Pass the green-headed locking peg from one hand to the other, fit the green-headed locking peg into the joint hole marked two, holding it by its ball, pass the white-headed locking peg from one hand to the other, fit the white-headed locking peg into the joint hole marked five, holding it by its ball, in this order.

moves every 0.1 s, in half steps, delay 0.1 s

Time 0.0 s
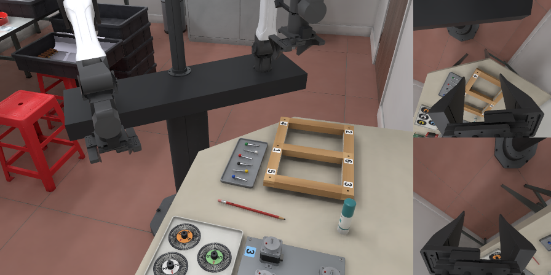C538 R431658440500600500595500531075 L556622506500600500595500530075

hold
R514500504498496499500 L500502496496500500500
R537498509498490496460 L501502491488498500460
R567498518496482495460 L501506484481496500460
R594496527494474494467 L499508478475496499470
R609496533493470493500 L498510473471496498500
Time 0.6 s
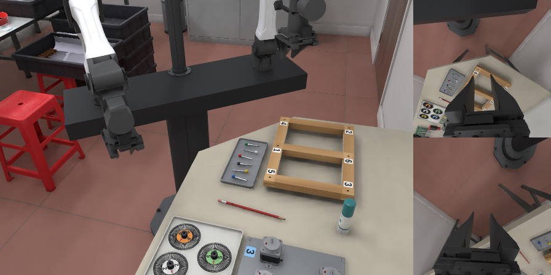C538 R439658442502600498592499538024 L556623504500600491595503531024

R614496533492470490500 L499510471468494499500
R616494532492468490500 L500510469466494498500
R616494530492468490500 L500508469466496498500
R616494530491470492500 L500508469468496499500
R616496530491470492500 L498508468467494501500
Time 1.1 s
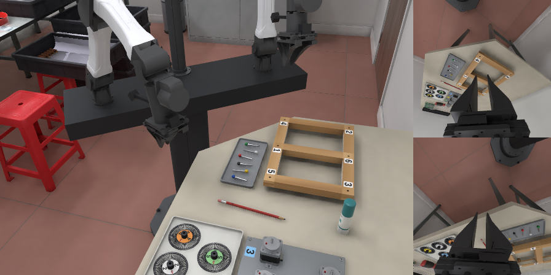C538 R466657449511599493579496561019 L556625497503594466594509533022

R616496530494468491500 L497508470468494499500
R618496531494468491500 L497508470466494498500
R619496532492468490500 L499508471466494498500
R616498532491468492500 L499506471465496499500
R615500531493468493500 L499506471466496498500
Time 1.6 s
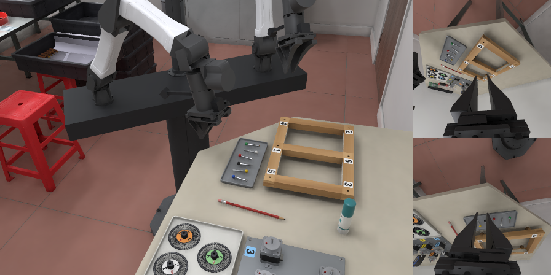C538 R493656456520597490561495579019 L556627491506582443593517534022

R616500530493468493500 L499506471466496498500
R611502529493470493500 L499506471468494499500
R602506528493472493500 L499506471468494499500
R583520526494476494500 L499508471466494498500
R559536515498482496500 L501508472466496498500
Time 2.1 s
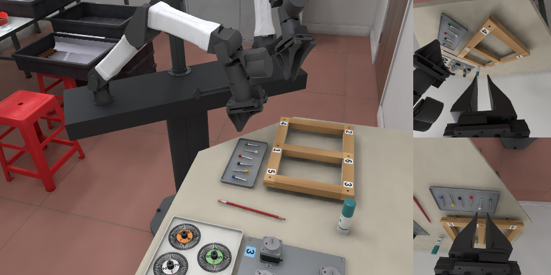C538 R519656463529595490540497592019 L556629484510564424592524532022

R537542509498490499500 L500506477469496500500
R520540503 L499502483477496500500
R509530501 L500500488484498499500
R504520500 L500500493491498499500
R501510498
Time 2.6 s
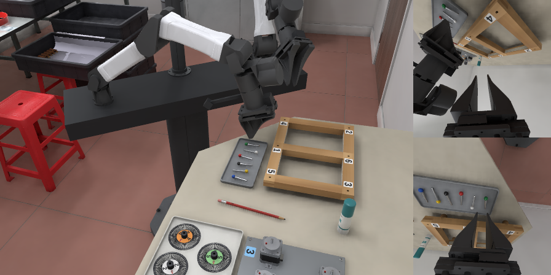C538 R526664465531595491535498594019 L556630480512548413591529529022

L501500498
hold
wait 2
R503516507503492499500
R507530511504488498500
R508538510504490498500
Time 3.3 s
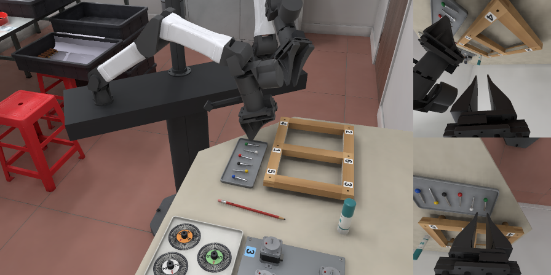C538 R526667465531595493532497595019 L556630480513547413591530529022

R507536504
R506532501
R504524500
R502516501
R499510502
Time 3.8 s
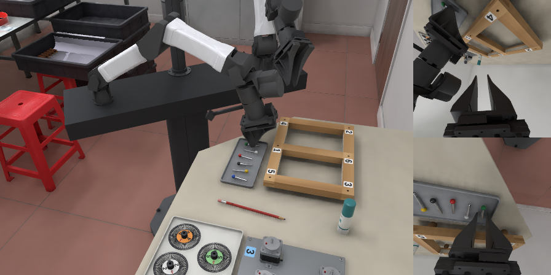C538 R528673466532595495530495595019 L556630480513547413591530529022

hold
R498508503502498501481
hold
hold
hold
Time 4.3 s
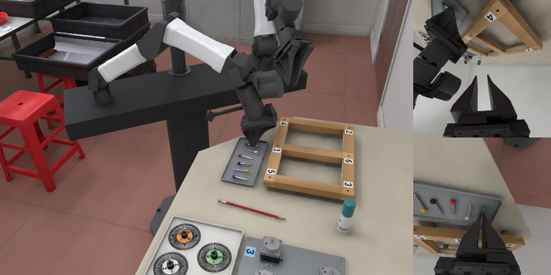C538 R528674466533594495529495596004 L556630480513547413591530529022

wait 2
R498490503
R496476502502500501500
R494460501504506500500
R493452500510512499500
R495456497515522498500
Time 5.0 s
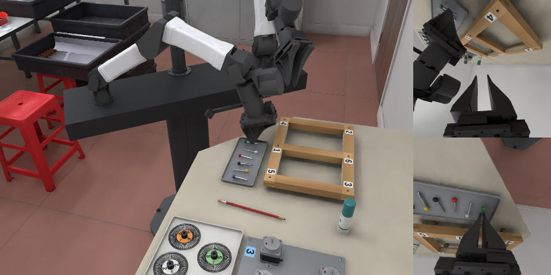C538 R527670466532595495530495595004 L556630480513547413591530529022

R493464493518528497500
R494472491521534497500
R494478491524536496500
R494480491524538496500
R495480492524538496500
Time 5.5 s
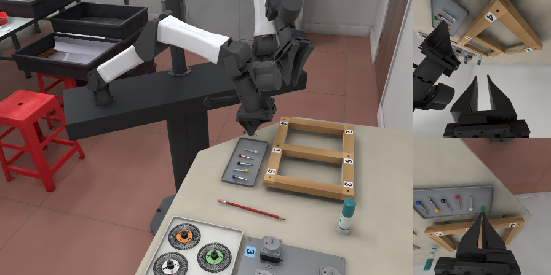C538 R525662464534594502550480584004 L556630480513547413591530529022

R495482492525538497500
R495478492524536496500
R495480490524536496500
R495480490524538496500
R497480489524538496500
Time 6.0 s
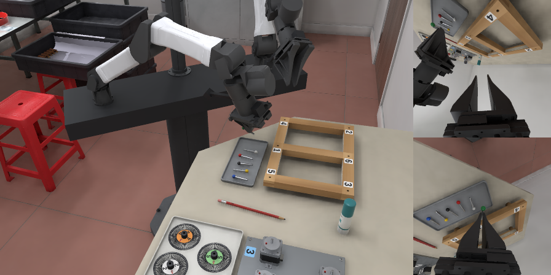C538 R524658462538592509571465560004 L556630480513547413591530529022

R499480490524536496500
R501480491524536496500
R504480493525538497500 L498500499
R512480496525538497500 L486500496494500499500
R520480498525538494500 L470500495488498500500
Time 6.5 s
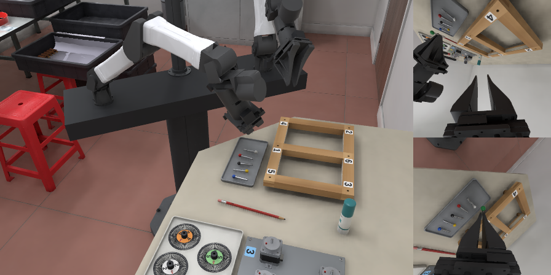C538 R524654460544589514584454528004 L556630480513547413591530529022

R525480501525538494500 L452500494482496498500
R527480502524538496500 L441502492478494498500
R526480500524536496500 L439504488478494498500
R524480499524536496500 L442504487478496498500
R525480501524536496500 L451506484482496498500
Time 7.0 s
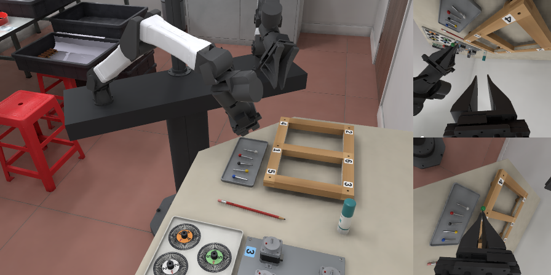C538 R529649460551584517586449493004 L545631478516535408590532528022

R525482501524538496500 L462508481487498499500
R526480500524538496500 L474512477491498499500
R526482500524536496500 L485514474493498500500
R521484501519530495500 L494514475
R513488501514522497500 L500510481
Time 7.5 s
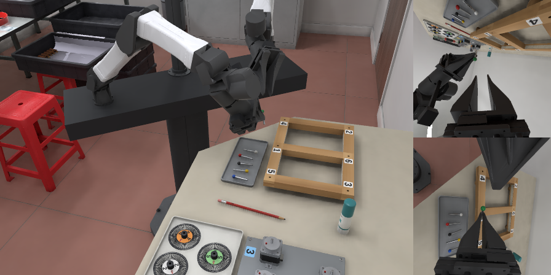C538 R535645460559579516577452458004 L537633473518525405590534526022

R509490501508514498500 L500506488
R506492501506508499500
L500500496
hold
hold
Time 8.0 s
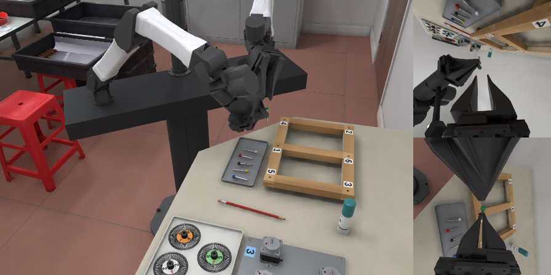C538 R537644461561578515571454446004 L537634471519525405590534527022

hold
hold
L496506488496502500500
L493514477494502501500
L496518472494502501500
L500516474
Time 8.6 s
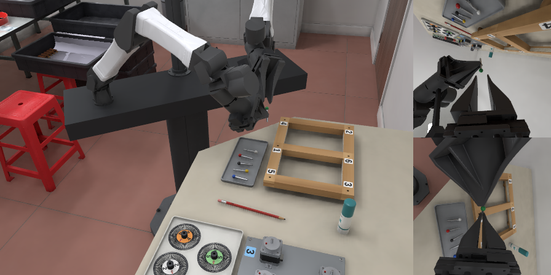C538 R537644461561578515571454446004 L536636468518523404590535525022

L501510479
L500506486
hold
hold
hold
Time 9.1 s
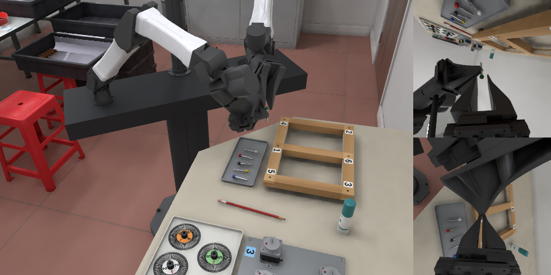C538 R537644461561578515571454446004 L536638464518522404590536525022

L499500497500500500478
hold
hold
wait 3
R502496501501500498511
hold
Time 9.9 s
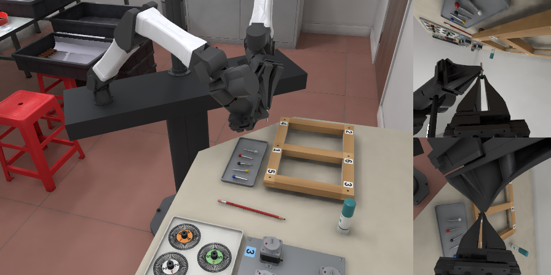C538 R537644460561578515571454446004 L536638464518522404590536525008

hold
hold
R498490499 L511504502503502499500
R489478498498500499500 L527514505506502499500
R497476501495500497500 L551520506514506497500
R514482504488500493500 L571520507523510493500
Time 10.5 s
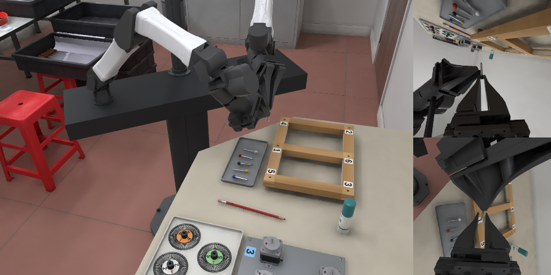C538 R536642460562577515571454446015 L538639464517523404590535524008

R533496504482500491500 L586516506531514491500
R549504509477500488500 L593514506535514489500
R557508510475500487500 L595512507537516490500
R564514511475500487500 L594508509537516490500
R568518512473500486500 L595508510537516490500
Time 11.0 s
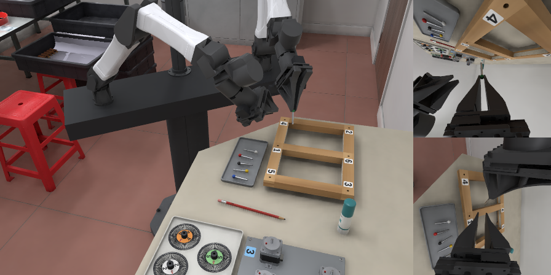C538 R544641462567574504567442454015 L557643466510544411595523522008

R568520512473502486500 L594508511537514490500
R567518513475502484500 L595510510539514491500
R567518513476500485500 L597510511539516491500
R565518512475500487500 L595510510537516490500
R566518511473500486500 L597510511537516490500
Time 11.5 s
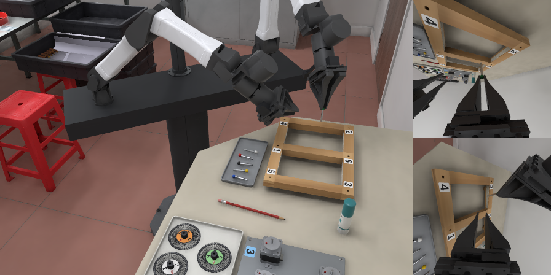C538 R559645465576564489558426467015 L580645468504569427599509514008

R566518511473500486500 L590512511534514491500
R565520512473500486500 L578516511531514491500
R558518513477500488500 L554522508523510493500
R548512511480500490500 L528526504514506497500
R532506508488500493500 L509524501
